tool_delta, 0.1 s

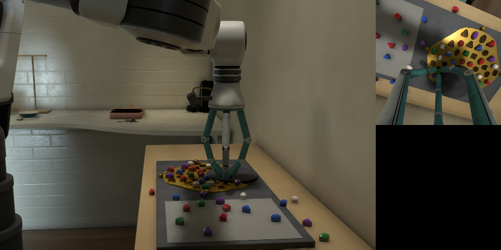R 85 259 846, 0 100 0, 11 0 99, 10, tips 0 -11 199, 10 6 199, -10 6 199. Base. Camera 301, 0 17 98, 100 0 0

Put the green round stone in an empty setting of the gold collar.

R500500510500500499490t500505498i491496497m507496497
